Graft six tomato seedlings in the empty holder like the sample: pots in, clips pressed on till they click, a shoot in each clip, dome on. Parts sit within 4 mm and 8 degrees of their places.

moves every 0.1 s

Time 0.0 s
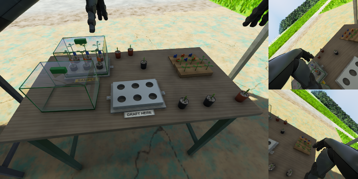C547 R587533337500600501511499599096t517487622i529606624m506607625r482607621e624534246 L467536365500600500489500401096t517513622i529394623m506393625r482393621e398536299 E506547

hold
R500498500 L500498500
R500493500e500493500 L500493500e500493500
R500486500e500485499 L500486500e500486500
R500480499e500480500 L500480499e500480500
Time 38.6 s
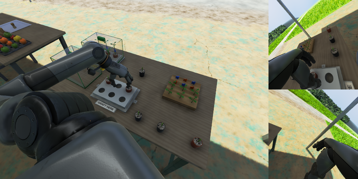C550 R637531243501600500578499562096t517487622i529606623m506607625r482607621e598533153 L482618358500600500400500498052t517488624i527419625m506419625r487460566e399573294 E552550

hold
L500500500500501500500
hold
L500500500
hold
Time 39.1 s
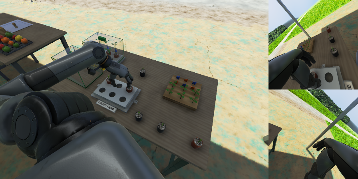C550 R637531243501600500578499562096t517487622i529606623m506607625r482607621e598532153 L482618358500600500400500499052t517488624i527419625m506419625r487460566e399573294 E552550

hold
L505501508
L510502518
L517503530
L522504539
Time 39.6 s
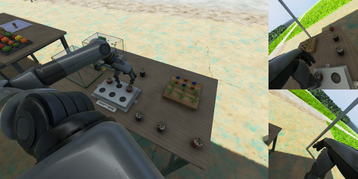C550 R637531243501600501578499562096t517487622i529606623m506607625r482607621e598532153 L488619367500600499400500499052t517488624i527419625m506419625r487460566e402573303 E552550

L526505545
L527505547
L528505547e530492544
L528504547
L527504548
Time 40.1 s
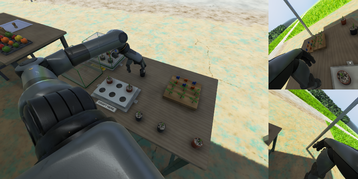C550 R637531243501600501578499562096t517487622i529606623m506607625r482607621e598532153 L503621392500600499400500499052t517488624i527419625m506419625r487460566e418570327 E552550

L527506548
L526508544
L524509539
L518511527
L511511515
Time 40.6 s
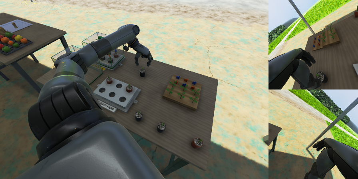C551 R637531243501600500578499562096t517487622i529606623m506607625r482607621e598532153 L514626412500600499400500499052t517488624i527419625m506419625r487460566e440574340 E552550

L505508506
hold
hold
hold
L500507501
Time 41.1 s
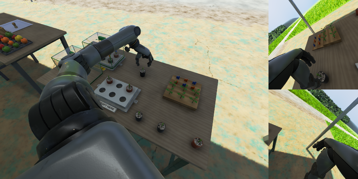C550 R637531243501600500578499562096t517487622i529606623m506607625r482607621e598532153 L515627413500600500400500499052t517488624i527419625m506419625r487460566e443575341 E552550

L499514502
L499521502
L499524502
L500525501
L501523501
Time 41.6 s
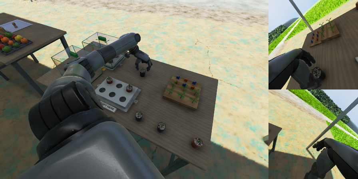C550 R637531243501600500578499562096t517487622i529606623m506607625r482607621e598532153 L515639414500600500400500499052t517488624i527419625m506419625r487460566e446580341 E552550

L500519501
L500514500
L500508500
hold
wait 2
Lt500495500i500505500m500505500
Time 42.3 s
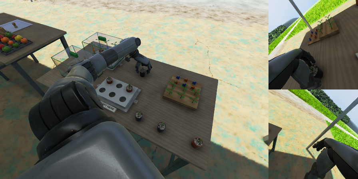C550 R637531243501600500578499562096t517487622i529606623m506607625r482607621e598532153 L515644414500600500400500499052t517488624i527419625m506419625r487460566e448582341 E552550

hold
Lt500495500i500505500m500505500
Lt500496500i500505500m500505500
Lt500496500i500505500m500505500
Lt500496500i500505500m500505500
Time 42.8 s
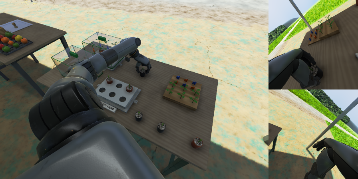C550 R637531243501600500578499562096t517487622i529606623m506607625r482607621e598532153 L515644414500600500400500499038t517481624i526426625m506427625r487460566e448582341 E552550

Lt500496500i500505500m500505500
Lt500499500i499505500m500505500
Li500501500m500501500
Lt501494499i500502499m500502499
Lt501489498i500503499m500503498r500500497
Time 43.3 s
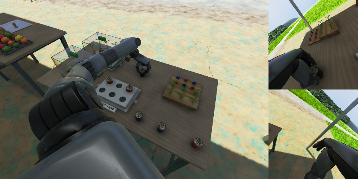C550 R637531243501600500578499562096t517487622i529606623m506607625r482607621e598532153 L515644414500600500400500499034t517480624i526430625m506430625r487460566e448582341 E552550

Lt501488498i500504499m500504498
L500496500
L500489500t501489498i500506499m500505499r500500497
L492482495
L479479487r500500497
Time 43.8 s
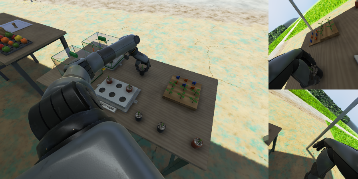C551 R637531243501600500578499562096t517487622i529606623m506607625r482607621e598532153 L513640413500600500400500499032t517479623i526430625m506430625r487459562e445581340 E552550

L467481480e457484486
L460484474m500506498r500500497
L456487471
L455489471
L455489471r500499498
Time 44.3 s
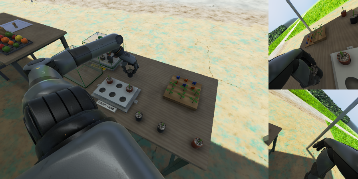C550 R637531243501600500578499562096t517487622i529606623m506607625r482607621e598532153 L490631399500600501400500499032t517479623i526430625m506430624r487459558e421572329 E552550

L455490471
L454490471
L453490471r500498499
L453491471e475496462
L454493471e478496461
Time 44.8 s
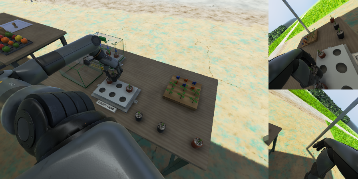C550 R637531243501600500578499562096t517487622i529606623m506607625r482607621e598532153 L466626383500600500400500499032t517479623i526430625m506430624r486457556e404569309 E552550

L456496473e484507460
L459501475e491518461
L468508480e498524469
L480514488e502521481
L491513495
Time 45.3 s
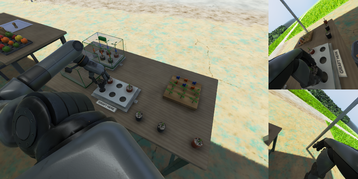C550 R637531243501600501578499562096t517487622i529606623m506607625r482607621e598532153 L450629373500600500400500499032t517479623i526430625m506430624r486457556e400576292 E552550

L498507499
L500502500
hold
hold
L500507500
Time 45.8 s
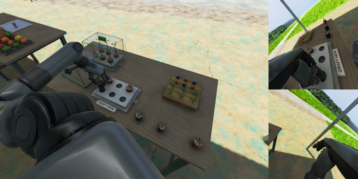C550 R637531243501600501578499562096t517487622i529606623m506607625r482607621e598532153 L449630373500600500400500499032t517479623i526430625m506430624r486457556e400577292 E552550

L499515500
L499519499
L499519499
L500518500
L500515500
